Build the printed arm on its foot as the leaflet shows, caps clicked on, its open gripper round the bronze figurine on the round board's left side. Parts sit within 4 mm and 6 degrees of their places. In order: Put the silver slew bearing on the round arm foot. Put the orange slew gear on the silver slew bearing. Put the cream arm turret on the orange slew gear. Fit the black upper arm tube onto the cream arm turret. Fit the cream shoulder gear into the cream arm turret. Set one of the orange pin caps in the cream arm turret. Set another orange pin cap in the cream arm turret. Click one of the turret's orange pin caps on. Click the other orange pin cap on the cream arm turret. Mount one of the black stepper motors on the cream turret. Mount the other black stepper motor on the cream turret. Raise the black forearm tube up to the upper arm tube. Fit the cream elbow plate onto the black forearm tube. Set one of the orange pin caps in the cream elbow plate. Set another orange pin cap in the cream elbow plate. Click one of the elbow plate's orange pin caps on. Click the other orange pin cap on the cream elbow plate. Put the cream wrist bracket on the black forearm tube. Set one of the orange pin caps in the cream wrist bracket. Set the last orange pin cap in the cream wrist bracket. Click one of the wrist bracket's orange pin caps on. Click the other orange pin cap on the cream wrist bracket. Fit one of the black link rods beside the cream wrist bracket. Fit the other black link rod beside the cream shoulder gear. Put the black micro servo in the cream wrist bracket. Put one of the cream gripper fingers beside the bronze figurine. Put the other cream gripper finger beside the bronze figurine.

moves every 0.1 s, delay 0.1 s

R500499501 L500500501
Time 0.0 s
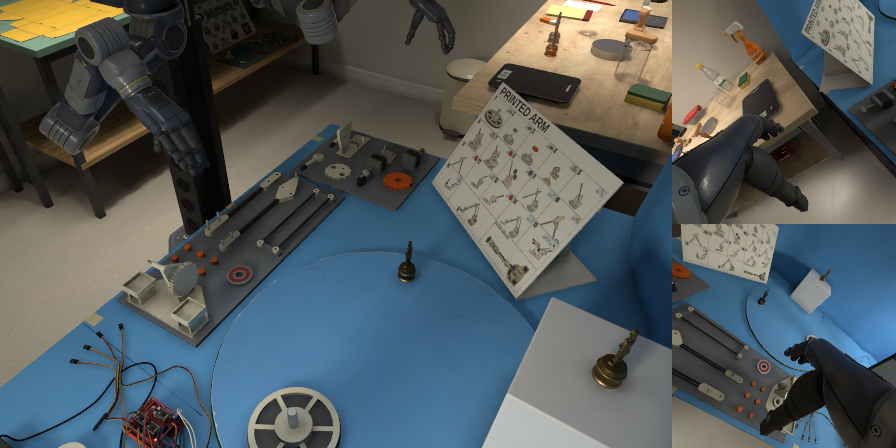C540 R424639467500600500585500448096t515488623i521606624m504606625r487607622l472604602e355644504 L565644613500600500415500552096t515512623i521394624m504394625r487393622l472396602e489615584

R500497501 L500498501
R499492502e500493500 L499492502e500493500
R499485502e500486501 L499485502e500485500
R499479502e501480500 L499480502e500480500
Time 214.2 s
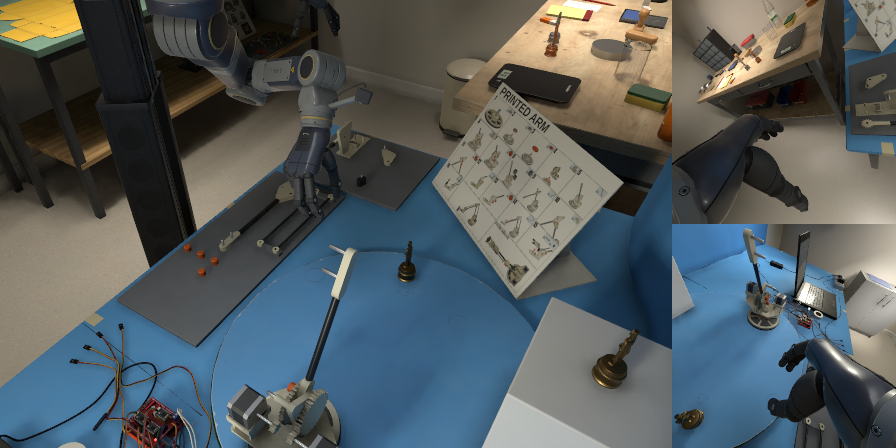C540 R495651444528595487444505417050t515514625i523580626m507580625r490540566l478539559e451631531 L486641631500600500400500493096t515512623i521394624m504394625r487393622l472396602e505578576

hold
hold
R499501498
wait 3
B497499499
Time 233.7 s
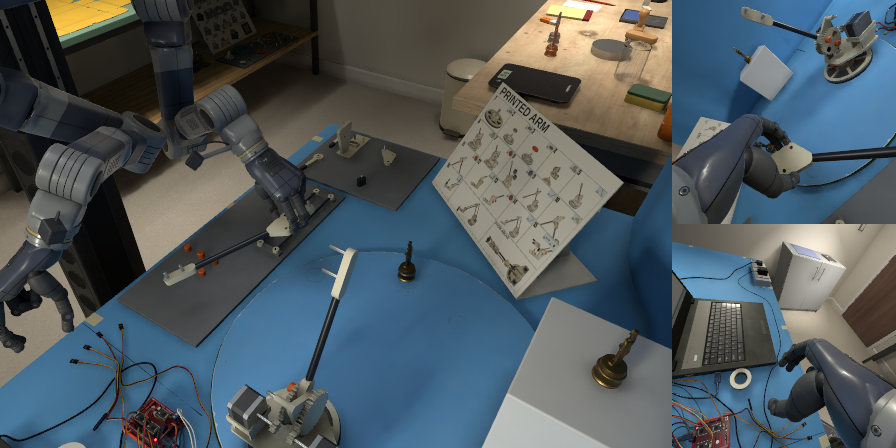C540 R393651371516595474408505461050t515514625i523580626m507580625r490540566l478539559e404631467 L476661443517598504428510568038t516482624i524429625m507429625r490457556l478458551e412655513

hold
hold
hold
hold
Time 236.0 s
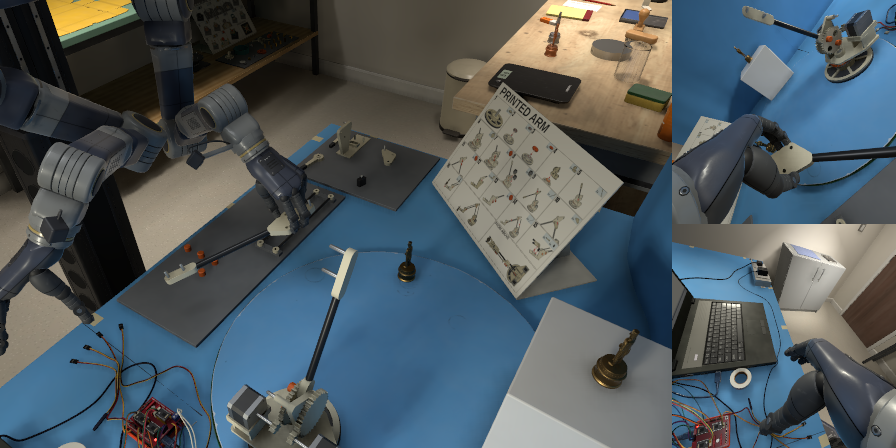C540 R394651371516595474408505461096t515488623i521606624m504606626r487607621l472605602e404631467 L476661443517598504428510568038t516482624i524429625m507429625r490457556l478458551e412655513

hold
hold
Lt502471492i498515496m499514496
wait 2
Rt500513502i500493502m500493500r500492500l500495503
Rt500518502i500488502m500489500r500488500l500491505
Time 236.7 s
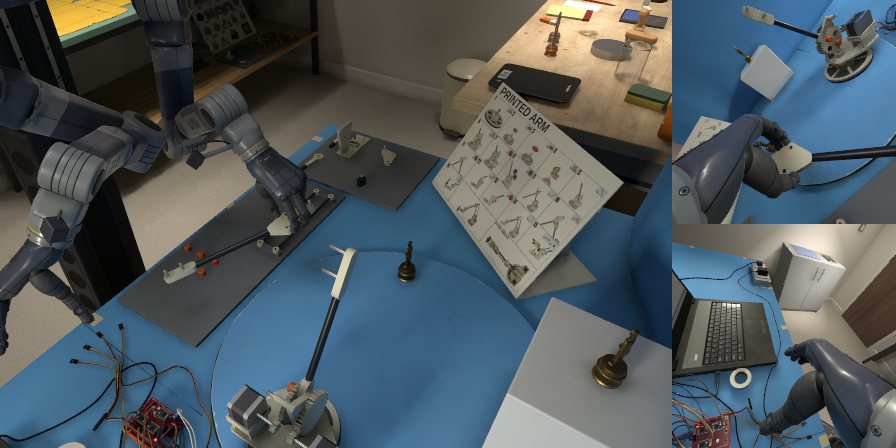C540 R394651371516595474408505461096t515488623i521606624m504606626r487607621l472605602e404631467 L476661443517598504428510568038t516482624i524429625m507429625r490457556l478458551e412655513

Ri500488501m500489500r500488500
Rt500511500i500490500m500489500r500488500l501491504
Rt500511500i500491499m500488500r500488500l501490503
Rt500512500i500490500m500488500r500488500l500489502
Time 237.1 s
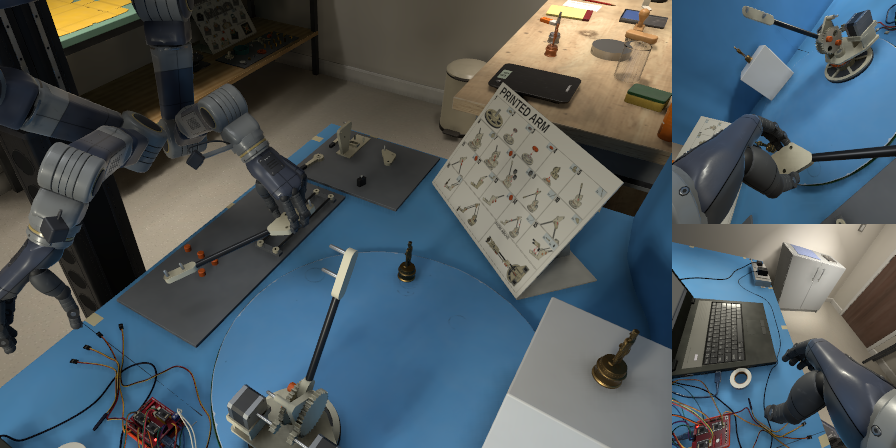C540 R394651371516595474408505461069t515507625i521591626m504592626r487591622l472594608e404631467 L476661443517598504428510568038t516482624i524429625m507429625r490457556l478458551e412655513

Rt500512500i500490500m500488500r500488500l500489501
Rt500510500i500489500m500488500r500488500l500488500
Rt500509500i500489500m500488500r500488500l500488500
Rt500507500i500488500m500489500r500495500l500490500
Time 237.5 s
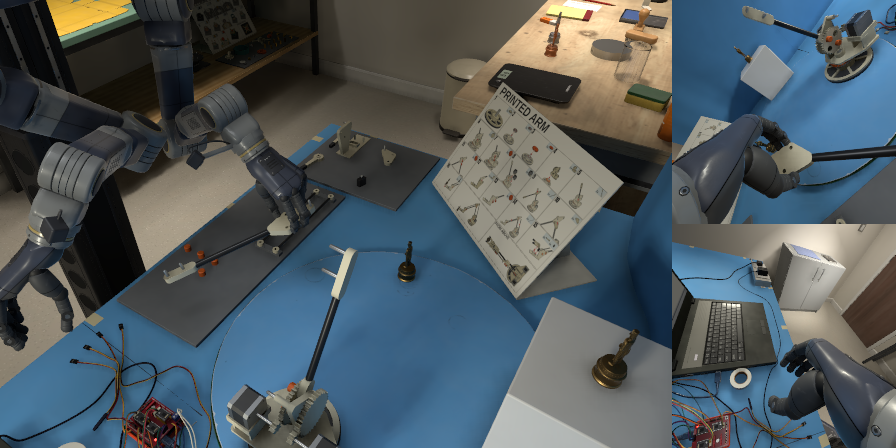C540 R394651371516595474408505461038t515522625i521576626m504574626r487574622l473576609e404631467 L476661443517598504428510568038t516482624i524429625m507429625r490457556l478458551e412655513

Rt500508498i500495499m500497499r500496500l500495500
Rt500501500i500497500m500497500r500498500 Lt501471493
Rt500508498i500494499m500497499r500497500l500499500
Rt502520494i500487497m500492498
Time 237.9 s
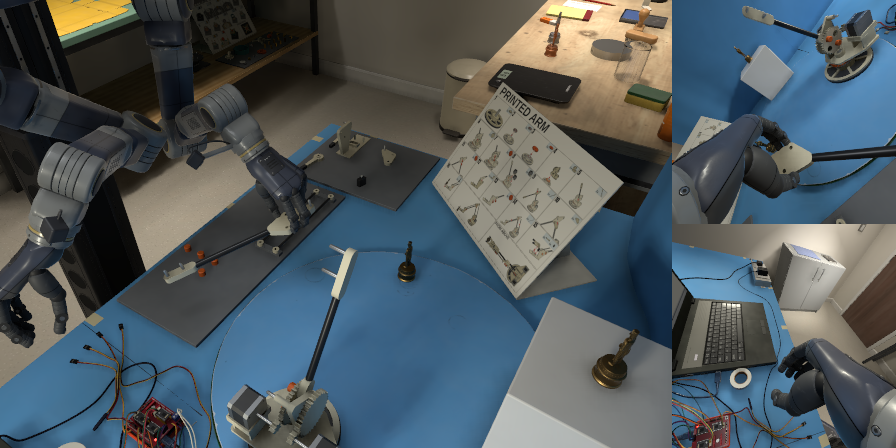C540 R394651371516595474408505461027t515527624i521570625m504569625r487570622l472571609e404631467 L476661443517598504428510568038t515482624i524429625m507429625r490457556l478458551e412655513

Rt500502500i500498500m500499500
Rt499493502i500503501
hold
hold
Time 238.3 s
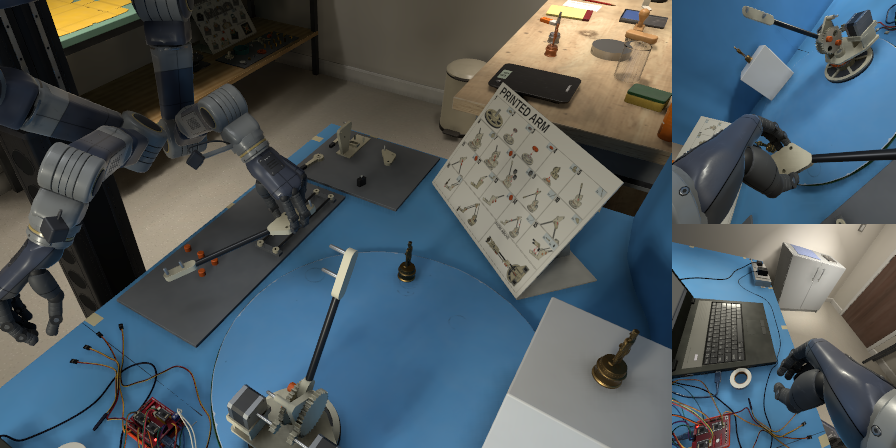C540 R394651371516595474408505461020t515531624i521566625m504567625r487568622l472570609e404631467 L476661443517598504428510568038t515483624i524429625m507429625r490457556l478458551e412655513

R500500500t500497500
R503500499500499499500
R510500496500497497500
R519500493500494494500e505501493
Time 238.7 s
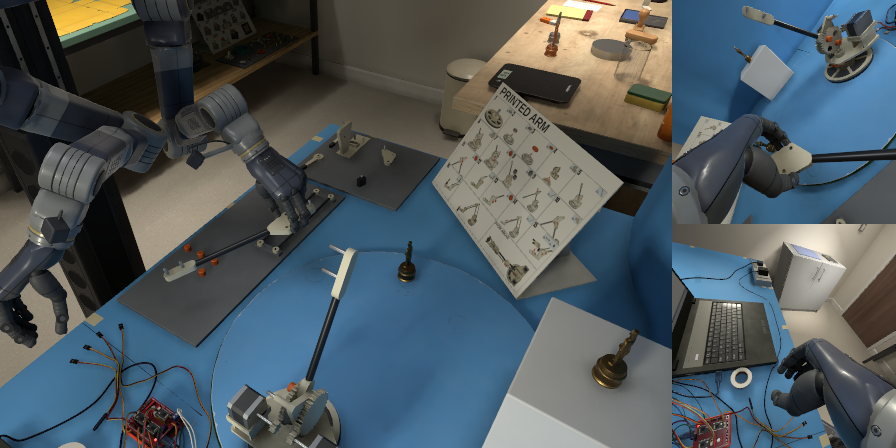C540 R396651370519595474409507459026t515526624i521567625m504567625r487568622l472570609e405631467 L476661443517598504428510568038t515483624i524429625m507429625r490457556l478458551e412655513

R528499490500492492500e506502490
R535497487500490490500e508502487
R542495485499487488500e509502484
R548491483498485487500e510503482
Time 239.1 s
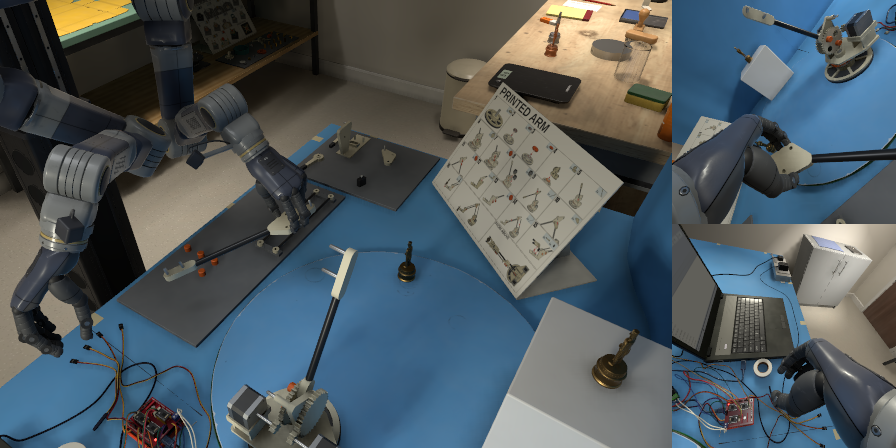C540 R409650365533592478416518448026t515526624i521567625m504567625r487568622l472570609e408632461 L476661443517598504428510568038t514483624i524429625m507429625r490457556l478458551e412655513

R554486482497482486500e511503478
R559482482496480485500e511503475
R561477482494478485500e509504472
R562472484493476485500e508504469
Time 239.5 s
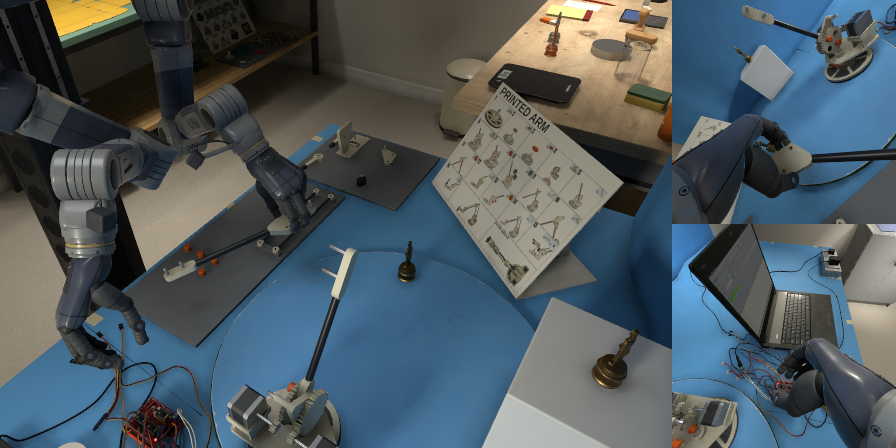C540 R435644357556581486439530427026t515526624i521567625m504567625r487568622l472570609e413633450 L476661443517598504428510568038t514483624i524429625m507429625r490457556l478458551e412655513

R561468487492474486500e507504467
R559466491491473487500e505504465
R556466495490473488500e501505463
R551467498489472489500e498505462
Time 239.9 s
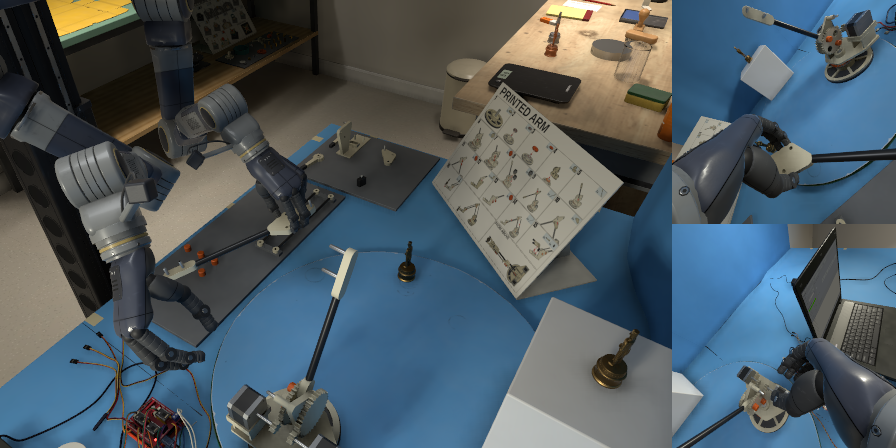C540 R466628352574567506484526405026t515526624i521567625m504567625r487568622l472570609e415635434 L476661443517598504428510568038t514483624i524429625m507429625r490457556l478458551e412655513

R545471502489472490500e496504461
R539476506490472492500e493504461 Lt503471492i499515496
R532483509491473494500e489504462
R526490510492475494500e486504464
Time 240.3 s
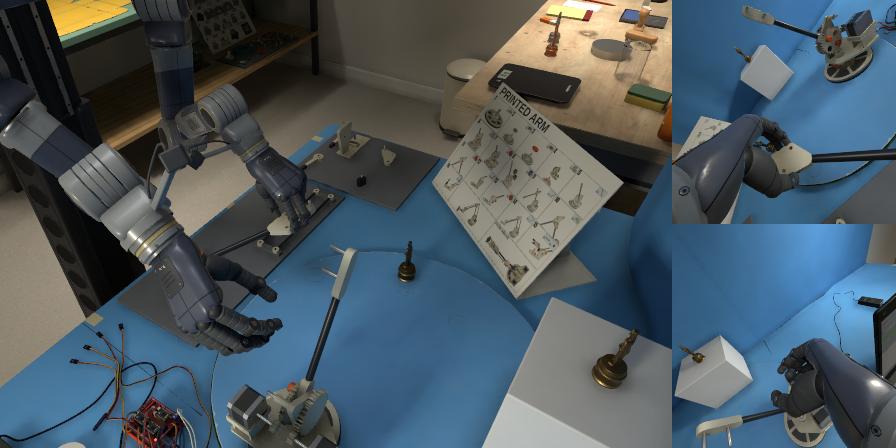C540 R482618354574562525522513403026t515526624i521567625m504567625r487568622l472570609e413636417 L476661443517598504428510568038t515483624i524429625m507429625r490457556l478458551e412655513

R519496510494476495500e484504465
R513502510495477496500e482503467
R507507509497479497500e480502470
R502511507499482498500e480502472
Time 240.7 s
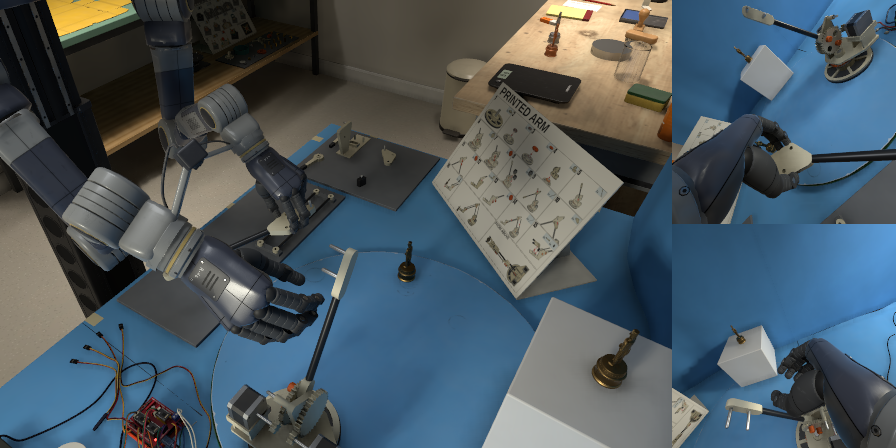C540 R490618358565561545556503417026t515526624i521567625m504567625r487568622l472570609e405637403 L476661443517598504428510568038t515482624i524429625m507429625r490457556l478458551e412655513

R498513505500484498500e479502475
R494514504501486498500e479501478
R492514502503488498500e480501482
R491514501503490498500e482501484
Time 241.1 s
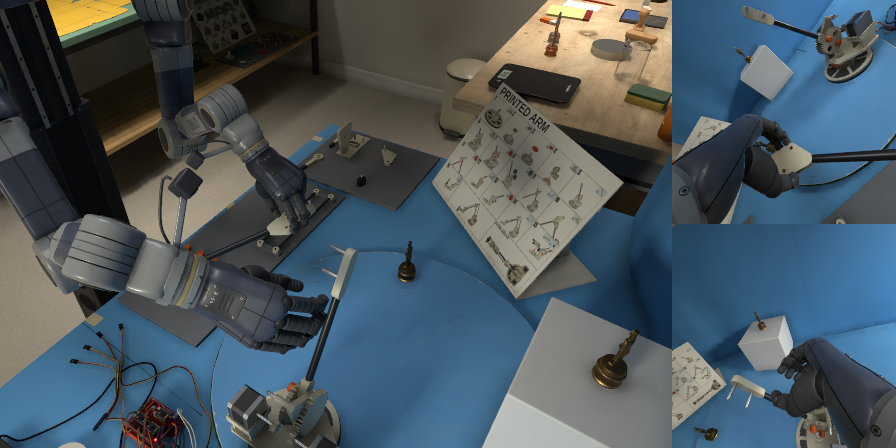C540 R489624361554559560573502432026t515526624i521567625m504567625r487568622l472570609e396638393 L476661443517598504428510568038t515482624i524429625m507429625r490457556l478458551e412655513

R491512500503492498500e483500487
R491510500503494498500e486500490 Lt504471492
R491509499503496499500e488500492
R493507500503497499500e491500493
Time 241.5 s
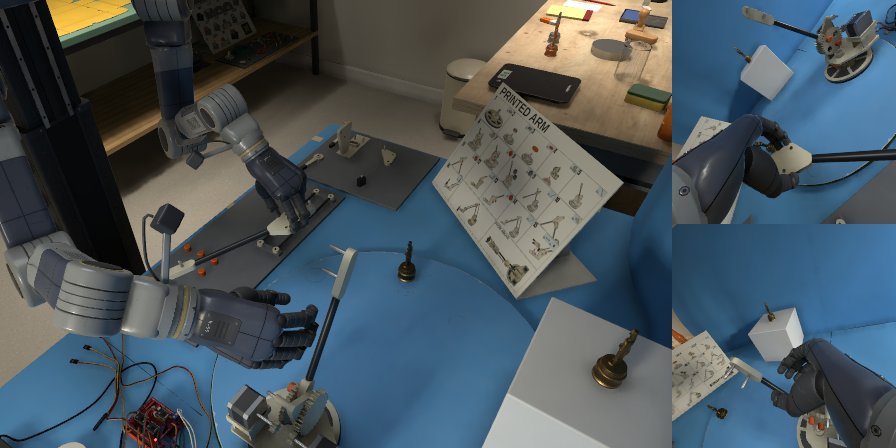C540 R484630360548554569581503441026t515526624i521567625m504567625r487568622l472570609e389638389 L476661443517598504428510568038t516482624i524429625m507429625r490457556l478458551e412655513

R495505500502498499500e494499495
hold
R498500501500499500500
hold
